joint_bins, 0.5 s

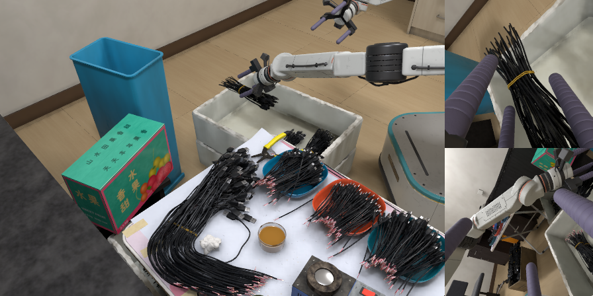R joints 118 113 45 124 -3 -42 107, 497 -322 612, 61 79 -7, 75 -60 -28, 116. L joints 83 -10 60 45 66 20 7, 815 -236 415, 60 -50 -63, -80 -46 -39, 75. Torso joints 328. Camera 796 1113 1284, 7 -74 -66, -100 -4 -6

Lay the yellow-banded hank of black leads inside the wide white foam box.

129 128 126 128 128 128 127 255 127 128 128 127 130 128 125 144 96
